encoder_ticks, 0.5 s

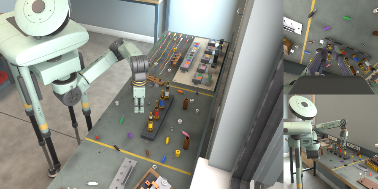R joints -91 110 63 111 60 106 -78, 564 196 1030, 0 -1 -100, -76 65 0, 17. Torso joints 602. Base. Camera 1235 -385 1854, -57 51 -64, 66 75 0
1011,3296,2761,3307,2734,3259,1159,17,602,0,0,2048

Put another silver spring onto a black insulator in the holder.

975,3310,2793,3137,2788,3305,1367,12,603,0,0,2048
